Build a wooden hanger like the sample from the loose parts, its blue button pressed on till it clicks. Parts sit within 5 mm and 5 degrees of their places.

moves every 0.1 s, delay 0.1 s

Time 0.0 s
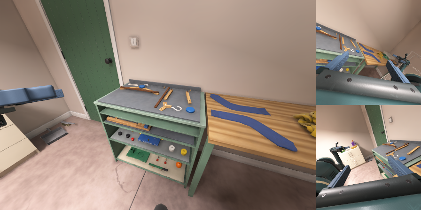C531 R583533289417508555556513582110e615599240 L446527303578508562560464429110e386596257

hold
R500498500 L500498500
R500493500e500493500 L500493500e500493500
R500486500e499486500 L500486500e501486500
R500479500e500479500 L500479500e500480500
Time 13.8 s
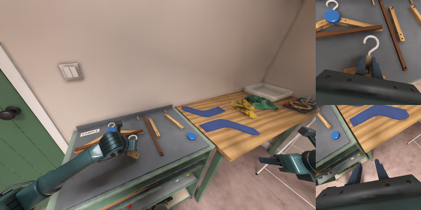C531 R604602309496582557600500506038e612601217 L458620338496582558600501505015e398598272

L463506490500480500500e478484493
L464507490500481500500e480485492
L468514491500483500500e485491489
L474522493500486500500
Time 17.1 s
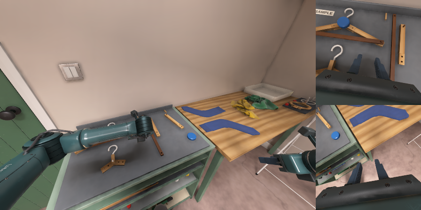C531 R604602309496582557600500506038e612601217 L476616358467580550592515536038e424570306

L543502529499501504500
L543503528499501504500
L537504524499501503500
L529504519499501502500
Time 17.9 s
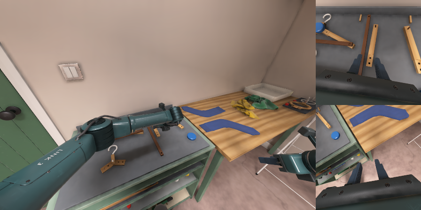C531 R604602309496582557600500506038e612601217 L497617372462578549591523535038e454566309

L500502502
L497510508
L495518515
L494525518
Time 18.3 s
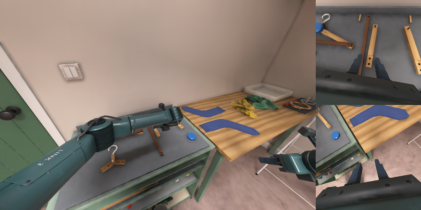C531 R604602309496582557600500506038e612601217 L496620375462579549591523535038e455567308

L495526517
L496524512500500500500
L498519507
L500510503
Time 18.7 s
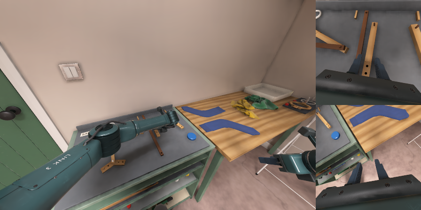C531 R604602309496582557600500506038e612601217 L494630381461579548591523535038e461571306

hold
L500501500
hold
L500501500500500500462
hold
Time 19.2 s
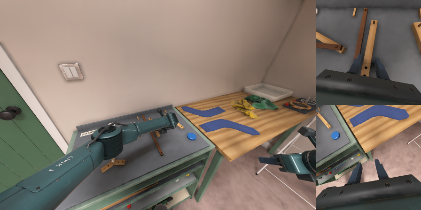C531 R604602309496582557600500506038e612601217 L494631381462579549591523535032e461571306

hold
hold
hold
hold
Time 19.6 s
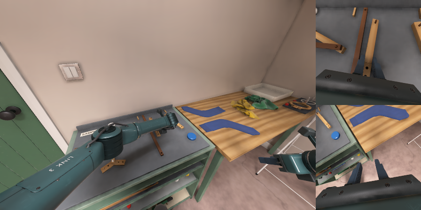C531 R604602309496582557600500506038e612601217 L494631381462579549591523535021e461571306

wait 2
L499485500
L498472499499501500500
L494469497499508499500
L490477492499515499500
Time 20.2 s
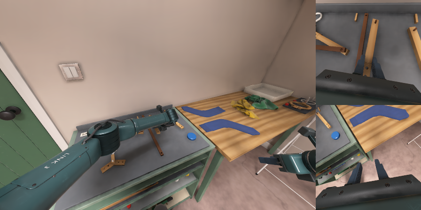C531 R604602309496582557600500506038e612601217 L493622380466579551594522527021e454568308

L486487490498518498500
L486494488498519498500
L487497488498519498500
L487497488498519498500
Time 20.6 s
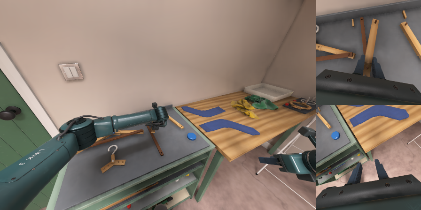C531 R604602309496582557600500506038e612601217 L488619376481581555598520504021e434566309

L487497489498519498500
L487498489498519498500
L487498488498519498500
L487498488498519498500
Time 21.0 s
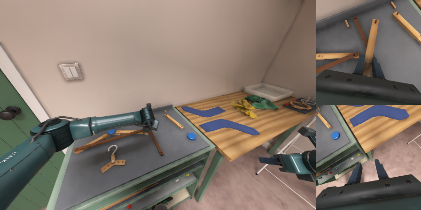C531 R604602309496582557600500506038e612601217 L482618371499583555595517476021e418565306

L487499488498519498500
L487499488498519498500
L486499487498519498500
L487499487498519498500
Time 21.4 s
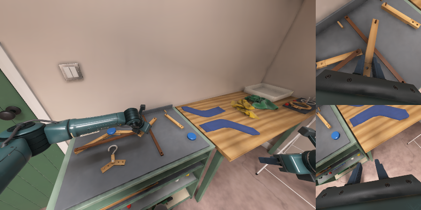C531 R604602309496582557600500506038e612601217 L476617365518585550583513447021e404564300

L487500487499519498500
L487501487499519498500
L486501486498519498500
L486501486498519498500
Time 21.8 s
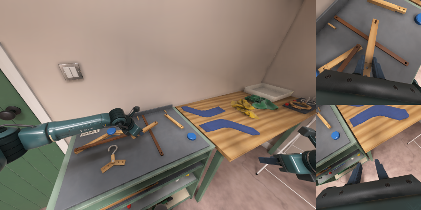C531 R604602309496582557600500506038e612601217 L471618360532585542568510428021e394562293

L486502487498519498500
L486502487498519498500
L486502486498519498500
L486502486499519498500
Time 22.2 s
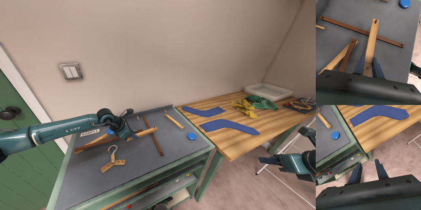C531 R604602309496582557600500506038e612601217 L465619354544585528546505411021e388562287

L485503486499520498500
L485504486498520498500
L485505485498519498500
L485507485498518498500
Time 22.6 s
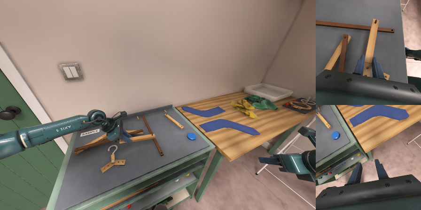C531 R604602309496582557600500506038e612601217 L459620348553584512520502402021e385563283

L487509488499516499500
L491512491499513499500
L496508495
hold
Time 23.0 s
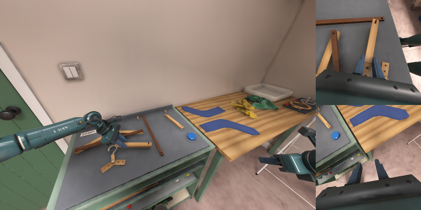C531 R604602309496582557600500506038e612601217 L455624344555583501502500400021e384565282

L500500500
hold
hold
hold
L503501488
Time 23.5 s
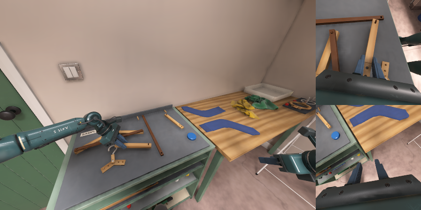C531 R604602309496582557600500506038e612601217 L455624344555583501502500400021e384565282

L507502475500501499500
L510503465
L511503463501500499500e487496483
L509506470500500499500e490496487
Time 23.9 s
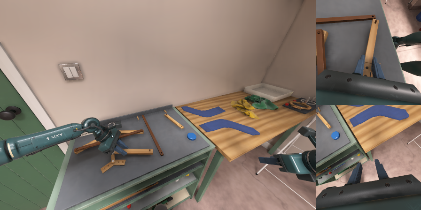C531 R604602309496582557600500506038e612601217 L459625331556583502502501400021e380565276

L505508482500500499500
L502509492
L501508497
L500506500
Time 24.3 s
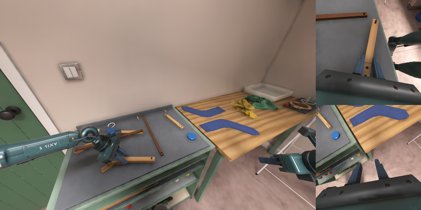C531 R604602309496582557600500506038e612601217 L460629326556583502502501400021e379565274

L500506501
L500506500
L500506500
L500505500
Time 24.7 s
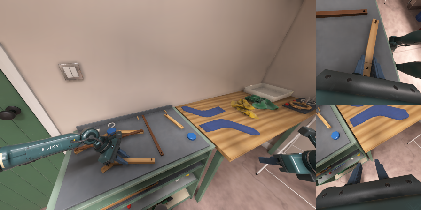C531 R604602309496582557600500506038e612601217 L460632326556583502502501400021e379566274

L500504500
hold
hold
hold
L500500500500500500514
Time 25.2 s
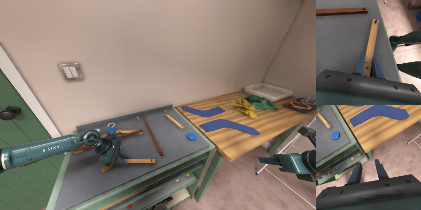C531 R604602309496582557600500506038e612601217 L460632326556583502502501400021e379566275

hold
hold
hold
hold
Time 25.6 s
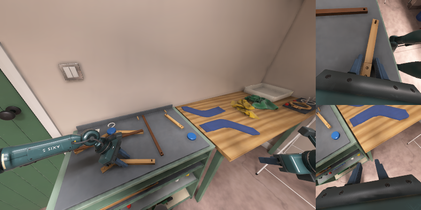C531 R604602309496582557600500506038e612601217 L460632326556583502502501400035e379566275

hold
L500488500
L499474500
L495462501
L490459500
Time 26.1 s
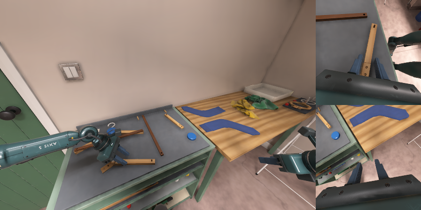C531 R604602309496582557600500506038e612601217 L460623326556583502502501400035e377563273

L488462500
L489469500
L493482500
hold
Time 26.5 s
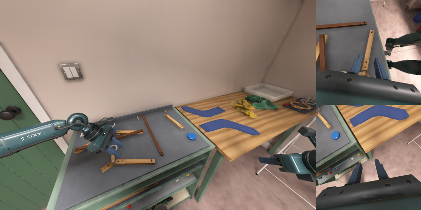C531 R604602309496582557600500506038e612601217 L455610326557582502502501400035e375558270

hold
L500500500
B500500501
B500501510
B500503525
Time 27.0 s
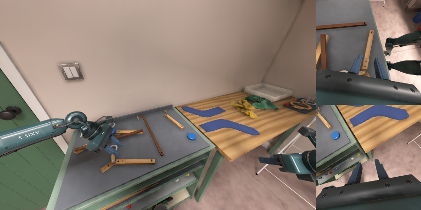C531 R604602309496582557600500506038e612601217 L455610326557582502502501400035e374558270

B500505543
B499506556
B499507565
B499507567
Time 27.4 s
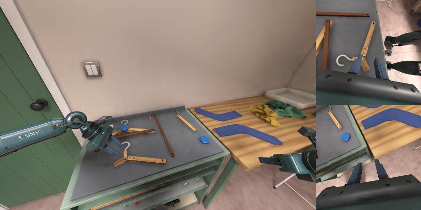C531 R604602309496582557600500506038e613601214 L455610326557582502502501400035e376558273

B500507564
B500506554
B500504540
B500502522
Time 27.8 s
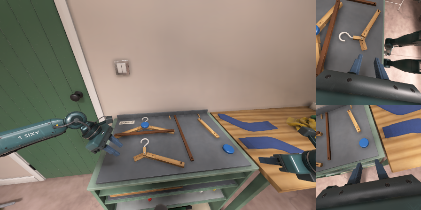C531 R604602309496582557600500506038e613601216 L455610326557582502502501400035e375558271

hold
hold
hold
hold
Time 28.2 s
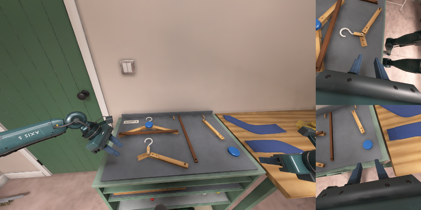C531 R604602309496582557600500506038e612601217 L455610326557582502502501400035e375558270

hold
R498502517500498500500 L493498499500494500500
R495504536500496500500 L485496497500488500500
R494506548501495500500 L479494496500484500500
R494508552501495500500e510491541 L477494496500482500500
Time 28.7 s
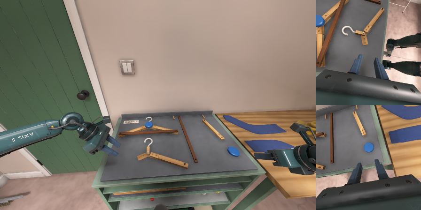C531 R603604319494582557599500510038e617597226 L451609325556582508513501401035e371556263

R494510554501495500500e504494544 L476494496500481499500
R493511555501494500500e499497545 L476494496500481499500
R493513554501494500500e493500545 L476495495499482500500
R493514553502494500500e487503544 L476495495499482500500
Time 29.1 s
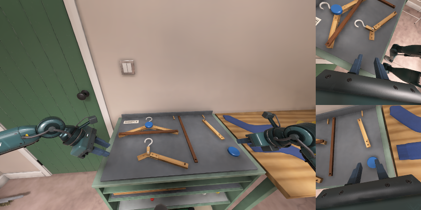C531 R600608341489582557598501518038e617595245 L441606324552582523540501408035e367552251

R493516553502494500500e482503543 L475496496500481500500
R493517551501495500500 L475496496500481500500
R494515544501496500500 L475496495500482500500
R495513535501496500500 L475497495500482500500
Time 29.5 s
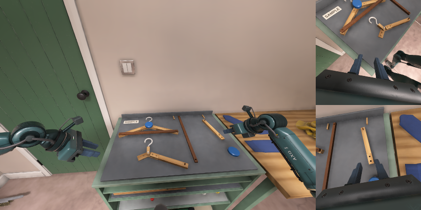C531 R597616364484581557597501526038e610596262 L429604321543582538565501424035e365548239

R497507520 L475497495500481500500
R498502507 L475497495500481500500
L475497495500482500500
L474498495499482500500
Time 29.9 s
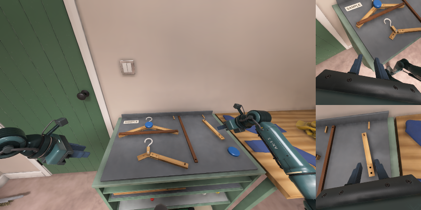C531 R596618370483580557596500528038e607595267 L419603319531582548584501445035e365544229

L474499495499481500500
L474499494500481500500
L474500494500481500500
L475500494500482500500e503498484
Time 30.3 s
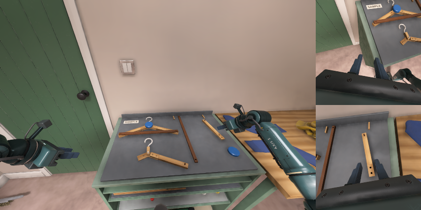C531 R596618370483580557596500528038e607595267 L407603316517582555595500470035e367541221

L478500494500484500500
L481500495500487500500
L489500497500492500500
hold
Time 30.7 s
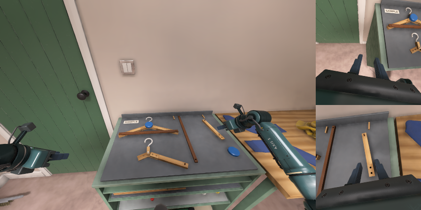C531 R596618370483580557596500528038e607595267 L400602314507582557599500488035e368540216

hold
hold
hold
R499511503
R498523507501500500500
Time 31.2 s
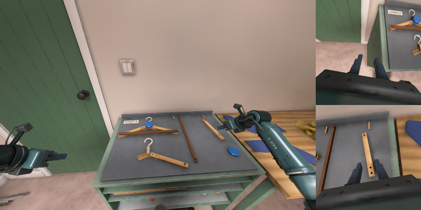C531 R596618370483580557596500528038e607596267 L400602314506582557599500489035e368540216

R497530508
R497529508
R498524506
R498518505
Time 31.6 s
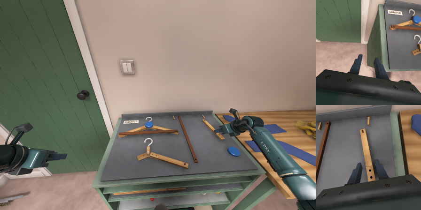C531 R595631373483580558596500528038e603598268 L400602314506582557599500489035e368540216

R499510502
hold
R500500500
hold
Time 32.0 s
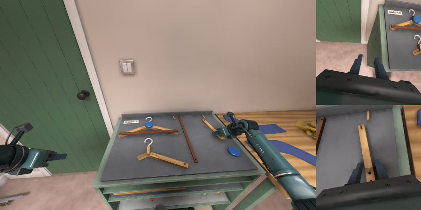C531 R595633374483580558596500528038e603599268 L400602314506582557599500489035e368540216

R500500500500500499462
hold
hold
hold
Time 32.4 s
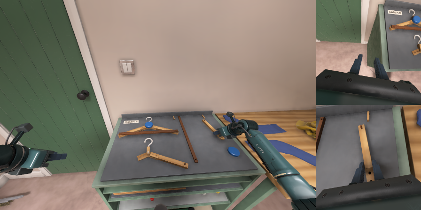C531 R595633374483580558596499528021e603599268 L400602314506582557599500489035e368540216

hold
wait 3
R500485500e500499502
R497471499500499500500
R484468495500494500500
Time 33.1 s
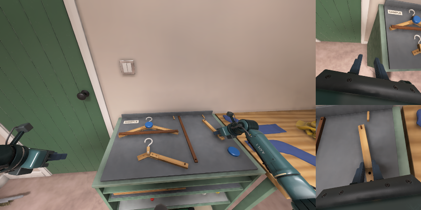C531 R594627374483580558596499529021e603598268 L400602314506582557599500489035e368540216

R470476489500487500500
R460485485500483501500
R456492483500481501500
R454495482500481500500
